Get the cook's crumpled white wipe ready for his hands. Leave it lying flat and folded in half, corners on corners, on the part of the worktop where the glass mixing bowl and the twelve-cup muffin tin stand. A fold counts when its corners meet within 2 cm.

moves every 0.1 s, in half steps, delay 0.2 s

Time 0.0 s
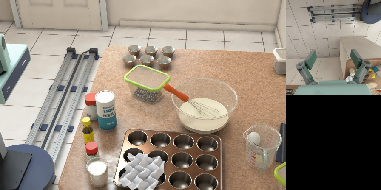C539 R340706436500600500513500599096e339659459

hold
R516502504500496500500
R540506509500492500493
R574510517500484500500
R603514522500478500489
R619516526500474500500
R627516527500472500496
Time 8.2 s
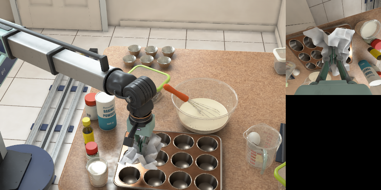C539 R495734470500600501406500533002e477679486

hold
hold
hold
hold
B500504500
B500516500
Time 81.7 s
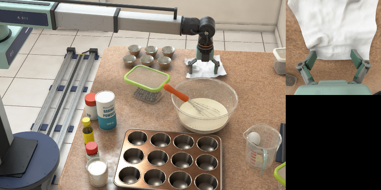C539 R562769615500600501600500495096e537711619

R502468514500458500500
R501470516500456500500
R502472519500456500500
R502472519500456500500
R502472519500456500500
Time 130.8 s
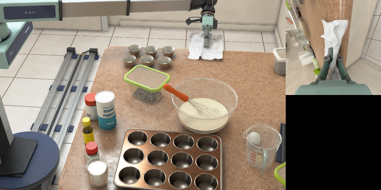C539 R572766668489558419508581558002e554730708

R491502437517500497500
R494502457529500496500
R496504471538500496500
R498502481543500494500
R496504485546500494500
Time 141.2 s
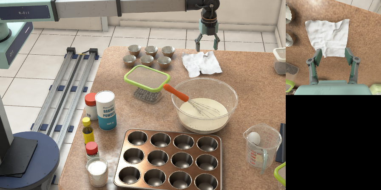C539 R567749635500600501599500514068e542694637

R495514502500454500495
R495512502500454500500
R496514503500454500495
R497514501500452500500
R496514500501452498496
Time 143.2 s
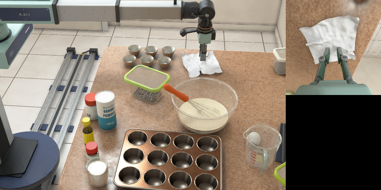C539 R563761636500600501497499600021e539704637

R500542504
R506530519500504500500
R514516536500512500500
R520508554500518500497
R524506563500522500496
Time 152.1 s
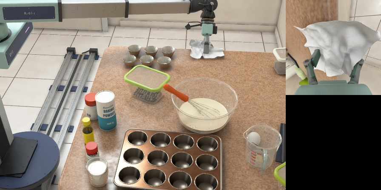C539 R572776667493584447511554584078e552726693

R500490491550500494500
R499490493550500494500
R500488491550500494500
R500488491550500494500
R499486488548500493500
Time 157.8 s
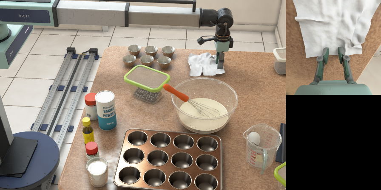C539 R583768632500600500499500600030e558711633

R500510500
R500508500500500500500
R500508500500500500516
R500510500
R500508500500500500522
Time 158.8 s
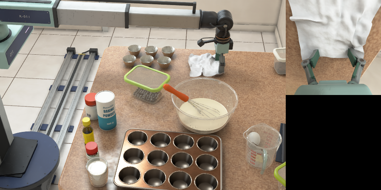C539 R583771632500600501499499600090e558713633

R500472500500500500490
R496448500500500500490
R490432502500500500468
R485446504500502500500
R485468504500502500463
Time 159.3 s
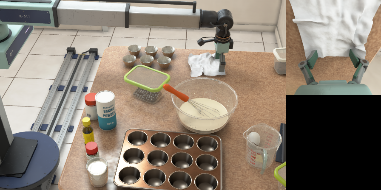C539 R583768632500600500499500600085e558711633

R482488505500504500500
R480498504500504500464
R480504504
R483508503500502500488
R485520504500502500500
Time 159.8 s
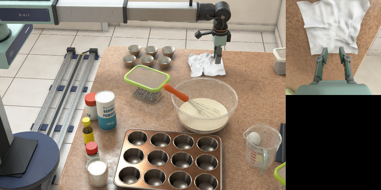C539 R579761632500600500501500600026e554704634

R487532503
R492542503
R497542501500500500516
R500530500
hold
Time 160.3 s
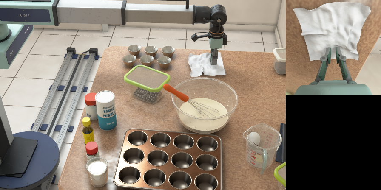C539 R576765633500600500502500600015e551708635

hold
hold
hold
R500510500500500500516
hold
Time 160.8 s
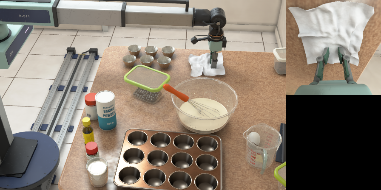C539 R576769633501600500502500600030e551711635

hold
hold
R500508500502500501516
R500510500
R500508500500500500521
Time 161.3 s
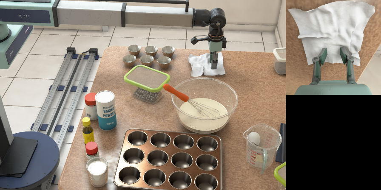C539 R576769633501600500502500600045e551711635

R500510500
R502510501500500500522
R500514500
R502516501
R500498500
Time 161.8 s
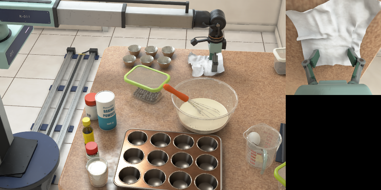C539 R576771633501600501502499600083e551713635

R500472500500500500490
R495446497500500500490
R489428495500502500468
R483442494
R481468493500504500460
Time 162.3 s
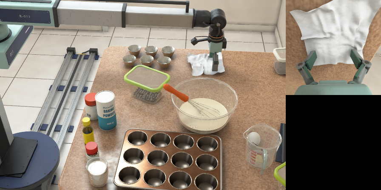C539 R576768633500600501502499600096e550711634

R477488493500504500474
R473498491500504500464
R475504492
R479510492500502500489
R485522495
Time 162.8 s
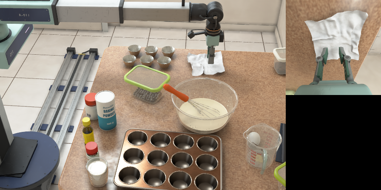C539 R572761632501600501505499600034e546704633

R488534496
R492542498
R496542498502500501512
R499530502506500501500
R500514504512500499525
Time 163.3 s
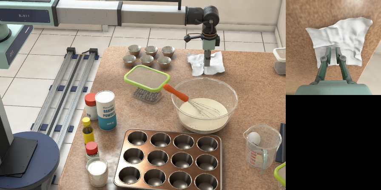C539 R568765631501600501506499600015e543708632

R500508509
R501508512506500501511
R502510519502500501500
R502510519499500502513
R502512523
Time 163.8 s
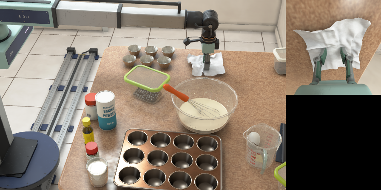C539 R568769632501600506506494600050e542711631

R502508523
R501494521
R500478513502500501490
R494458504500502500500
R486446497
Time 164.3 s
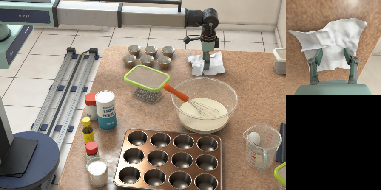C539 R568769636500600504506496600064e543711635

R487460496
R492478498
hold
hold
R500500500
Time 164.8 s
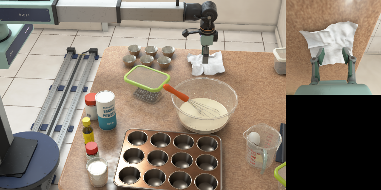C539 R566761636500600504507496600054e541704635

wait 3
R482500496497502501477
R467500490496504500460
R459502489494504499500
R465508489496504500500
R477524493
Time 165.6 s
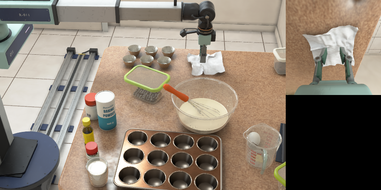C539 R564761635500600503508497600039e539704635

R485538495497502501500
R492544498
R496540500500500500512
R499528502507500499500
R500514504513500497524
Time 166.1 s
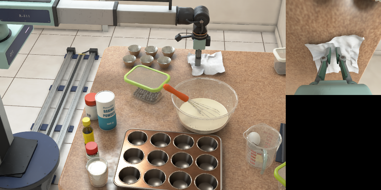C539 R558767634500600500510500600014e533709635

R501508507512500499500
R503508513506500501511
R504510520502500501500
R502508519500500500512
R503510521500500500500
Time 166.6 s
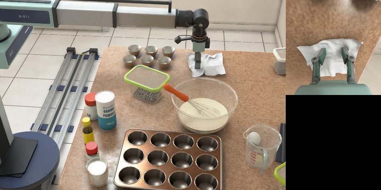C539 R558769635501600506509494599050e533711634

R503506521
R502492519
R504474511500500500506
R513444495
R525416486497500501508
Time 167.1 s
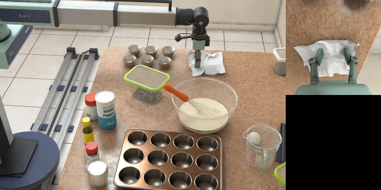C539 R559769639501600505510495599065e533711638

R538406477496500500500
R544406475495500502503
R537422478495500502500
R529442483
R516468490
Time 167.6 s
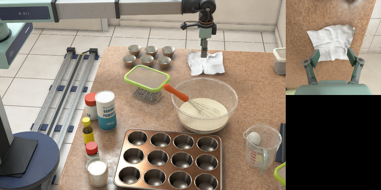C539 R565751636500600502510498600080e539697636

R506484496498500499500
hold
hold
hold
hold
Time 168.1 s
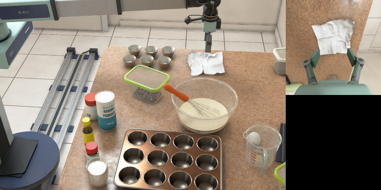C539 R568745634500600501510499600080e543690635

R509510495500500500490
R520520492500500500469
R534536486
R546546480500502500460
R554554477500502500460
R558558477500502500468
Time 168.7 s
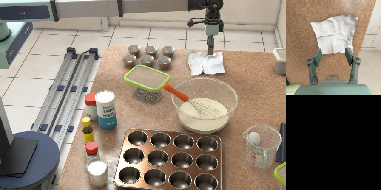C539 R571749633500600500510499600058e546693634

R550556480500502500500
R539552484
R523550489
R512550495
R505548498
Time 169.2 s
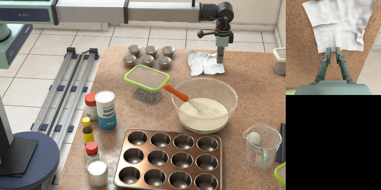C539 R582761628500600501511499599014e557703630

R503540499500500500516
R501526503505500498500
R501512507510500498533
R501510512
R503510517504500500516
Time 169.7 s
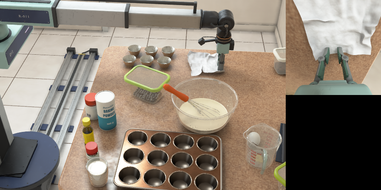C539 R583768629501600502511498599036e558711630

R503510526502500501500
R503510526500500500521
R503512526
R503512526500500500522
R503514530
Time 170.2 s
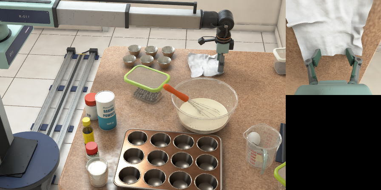C539 R584770632501600504511496599080e558712632

R505514531
R502494523
R496468512
R478434500500500500500
R453408492497498501500
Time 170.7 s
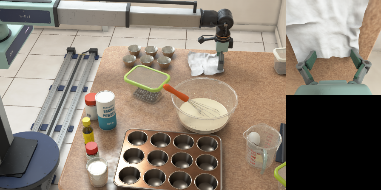C539 R584772638501600504511496599096e559714637

R434398489
R430398488496498500500
R438414489
R453434492497498501500
R473464496
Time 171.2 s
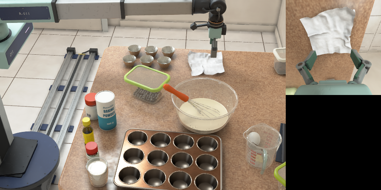C539 R575754637501600502510498599096e549698637

hold
hold
hold
R500510500500500500490
R499520502500498500468
R499534502
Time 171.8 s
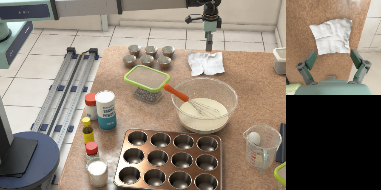C539 R568745636500600501509499600096e544690637

R501544503500496500460
R501552503500496500474
R500556504500496500474
R500554504500496500500
R500550504500496500492
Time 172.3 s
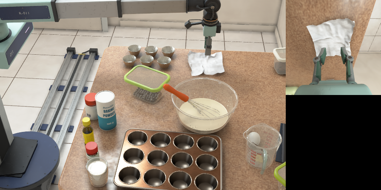C539 R568752636500600501507499600040e544696637

R499548502
R500550500
R500548500
R501540503
R502526519498502499500
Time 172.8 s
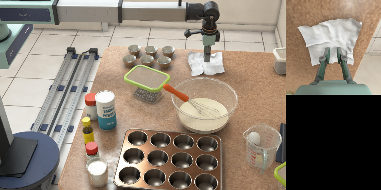C539 R568764637500600501505499600021e544707638

R504514538500504500500
R507508557500506500500
R509506567500506500500
R508506573500508500500
R508506573502508501500
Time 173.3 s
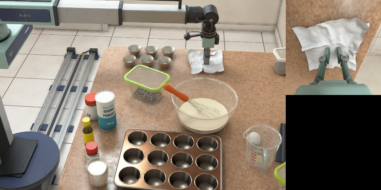C539 R569768641500600500507500600021e544711642

R508506569502508501500
R507506562504506500516
R506504543516504499500
R503502526530502497535
R503500517543500494500
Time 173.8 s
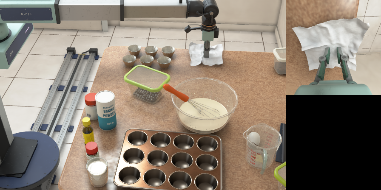C539 R571768656500600500512499599021e546711655

R502496514546500494535
R503498521534500495500
R504502529516500499528
R505510536493500501500
R506518537476500504500
